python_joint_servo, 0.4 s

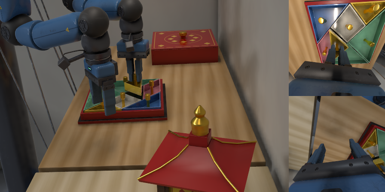R joints 34 -10 116 0 -106 -66, 320 -379 124, 0 0 -100, -52 86 0, 78. L joints -47 15 82 0 -97 126, 385 -116 96, 0 0 -100, -98 20 0, 15. Torso joints 776. Base. Camera 511 -1350 573, -7 91 -40, 100 5 -7
right.servo_j([0.599, -0.172, 2.019, 0.000, -1.846, -1.143])
right.gripper.move(0.078)
left.servo_j([-0.827, 0.265, 1.423, 0.002, -1.688, 2.198])
left.gripper.move(0.015)
torso.move(0.776)
base.move(0.000, 0.000, 0.000)

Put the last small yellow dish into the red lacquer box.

left.servo_j([-0.827, 0.267, 1.364, 0.002, -1.632, 2.200])
left.gripper.move(0.000)
